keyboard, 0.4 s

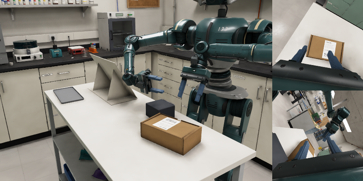R 110 353 1118, 76 0 -65, -15 -97 -17, 60. L 207 342 917, -34 86 -37, -73 0 68, 70. Base. Camera 555, -1 32 95, 100 3 0

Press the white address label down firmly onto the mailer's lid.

L> d10 r8
